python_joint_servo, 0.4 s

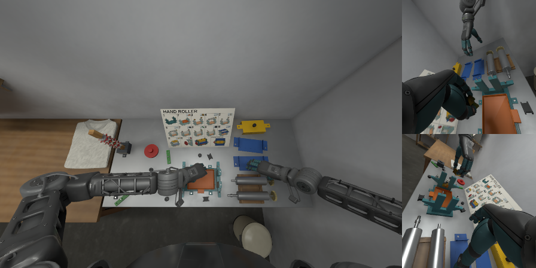R joints 16 91 -69 127 70 -13 -24, 281 -295 1002, 1 0 -100, 53 85 0, 96, tips 15 -12 123, 21 106 124, 4 106 125, -13 107 122. L joints 40 47 -92 132 20 -53 33, 266 15 1024, 0 -1 -100, -46 89 -1, 19, tips 16 -30 124, 21 -67 125, 4 -62 125, -13 -63 121. Torso joints 584. Base. Head 0 69. Camera 216 0 1722, 36 0 -93, 0 -100 0
right.servo_j([0.274, 1.594, -1.201, 2.221, 1.223, -0.229, -0.417])
right.gripper.move(0.096)
right.move_thumb(0.015, -0.012, 0.123)
right.move_index(0.021, 0.106, 0.124)
right.move_middle(0.004, 0.106, 0.125)
right.move_ring(-0.013, 0.107, 0.122)
left.servo_j([0.705, 0.814, -1.603, 2.301, 0.345, -0.918, 0.574])
left.gripper.move(0.019)
left.move_thumb(0.016, -0.030, 0.124)
left.move_index(0.021, -0.067, 0.125)
left.move_middle(0.004, -0.062, 0.125)
left.move_ring(-0.013, -0.063, 0.121)
torso.move(0.584)
base.move(0.000, 0.000, 0.000)
head.move(0.001, 1.201)

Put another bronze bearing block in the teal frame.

right.servo_j([0.273, 1.594, -1.202, 2.222, 1.224, -0.228, -0.418])
left.servo_j([0.884, 0.480, -1.722, 2.044, 0.696, -0.824, 0.181])
left.gripper.move(0.004)
left.move_thumb(0.016, -0.043, 0.120)
left.move_index(0.020, -0.059, 0.123)
left.move_middle(0.004, -0.060, 0.124)
left.move_ring(-0.013, -0.061, 0.121)
